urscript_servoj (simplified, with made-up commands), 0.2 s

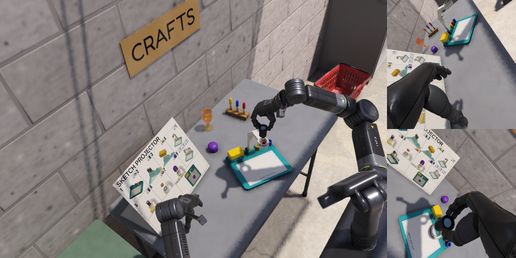R joints 121 59 -78 98 88 -87 30, 524 -287 310, 0 1 -100, 98 18 0, 28, tips 16 22 124, 24 66 125, 6 65 126, -10 43 56, -22 42 51. L joints 95 39 -67 82 104 -79 -33, 563 139 172, 0 0 -100, -26 97 0, 96, tips 15 12 123, 21 -106 124, 4 -106 125, -13 -107 122, -28 -104 102. Torso joints 188. Base. Camera 74 576 1277, 49 -51 -70, -78 -62 -10
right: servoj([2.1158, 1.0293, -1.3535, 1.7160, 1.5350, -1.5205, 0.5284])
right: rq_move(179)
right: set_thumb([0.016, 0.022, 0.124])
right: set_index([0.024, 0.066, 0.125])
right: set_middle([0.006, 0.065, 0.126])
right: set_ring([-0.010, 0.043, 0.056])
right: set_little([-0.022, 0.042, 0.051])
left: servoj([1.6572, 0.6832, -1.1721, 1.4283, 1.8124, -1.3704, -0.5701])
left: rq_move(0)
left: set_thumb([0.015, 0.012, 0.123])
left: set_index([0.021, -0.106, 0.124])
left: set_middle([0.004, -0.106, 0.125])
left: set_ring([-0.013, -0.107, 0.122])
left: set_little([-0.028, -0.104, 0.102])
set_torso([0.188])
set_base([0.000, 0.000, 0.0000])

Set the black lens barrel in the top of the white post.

right: servoj([2.0642, 1.0874, -1.3561, 1.7317, 1.5183, -1.4734, 0.4728])
right: rq_move(218)
right: set_thumb([0.016, 0.037, 0.121])
right: set_index([0.023, 0.061, 0.124])
right: set_middle([0.006, 0.056, 0.122])
set_base([0.000, 0.000, 0.0001])
